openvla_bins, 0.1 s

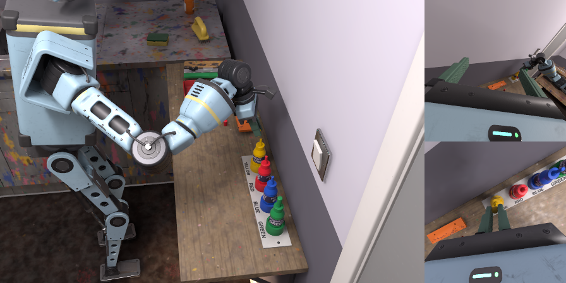R 136 -34 1262, 36 73 59, -15 67 -73, 12. L -74 -602 1524, 83 45 -33, -53 46 -71, 110. Base. Camera 1898, 0 -74 -68

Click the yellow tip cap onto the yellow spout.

130 130 129 128 128 128 0 128 128 128 128 128 128 255 128 128 128
